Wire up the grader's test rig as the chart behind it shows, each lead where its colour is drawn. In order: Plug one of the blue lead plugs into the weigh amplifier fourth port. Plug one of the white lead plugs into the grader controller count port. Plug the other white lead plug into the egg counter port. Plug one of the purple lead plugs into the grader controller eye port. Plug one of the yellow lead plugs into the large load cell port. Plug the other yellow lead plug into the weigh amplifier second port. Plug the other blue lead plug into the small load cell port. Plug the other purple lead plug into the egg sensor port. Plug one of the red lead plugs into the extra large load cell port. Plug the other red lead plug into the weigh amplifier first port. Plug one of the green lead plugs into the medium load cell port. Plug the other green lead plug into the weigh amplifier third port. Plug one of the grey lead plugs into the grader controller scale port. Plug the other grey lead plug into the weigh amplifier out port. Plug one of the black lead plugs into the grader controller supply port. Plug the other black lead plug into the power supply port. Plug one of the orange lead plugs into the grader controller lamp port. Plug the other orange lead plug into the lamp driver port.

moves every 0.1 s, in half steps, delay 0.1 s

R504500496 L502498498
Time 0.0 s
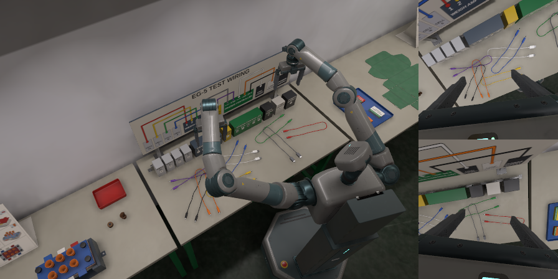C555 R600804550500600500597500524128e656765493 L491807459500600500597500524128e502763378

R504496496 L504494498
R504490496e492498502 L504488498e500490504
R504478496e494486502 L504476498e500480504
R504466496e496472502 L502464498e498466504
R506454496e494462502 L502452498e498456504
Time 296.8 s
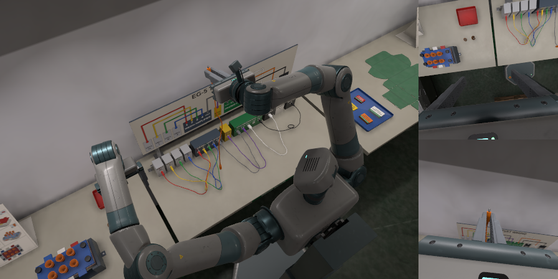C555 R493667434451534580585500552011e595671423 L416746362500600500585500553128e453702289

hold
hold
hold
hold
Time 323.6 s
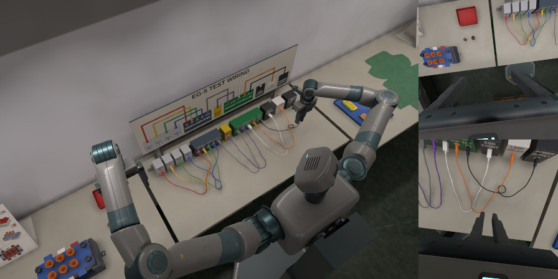C555 R617834510500600500586500552022e695761476 L417746362500600500585500553128e452702288

hold
hold
hold
hold
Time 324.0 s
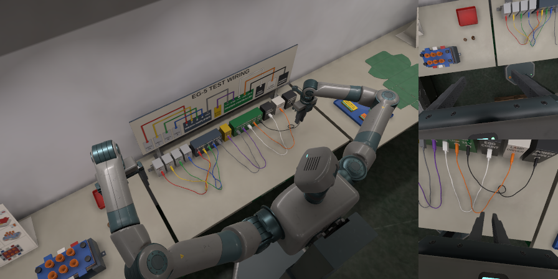C555 R617834510500600500586500552022e695761477 L417746362500600500585500553128e452702288

done
